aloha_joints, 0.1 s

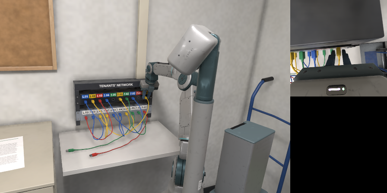R joints 50 30 41 73 -22 58 7, 652 -255 231, 41 -11 -90, -29 -96 -1, 22. Torso joints 373. Base. Camera -416 628 660, 74 -61 -30, -62 -78 5
[0.875, 0.530, 0.715, 1.274, -0.377, 1.019, 0.115, 0.20, 0.373, 0.000, 0.000, 0.000]

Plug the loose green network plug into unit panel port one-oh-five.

[0.884, 0.511, 0.724, 1.277, -0.364, 1.033, 0.103, 0.20, 0.373, 0.000, 0.000, 0.000]
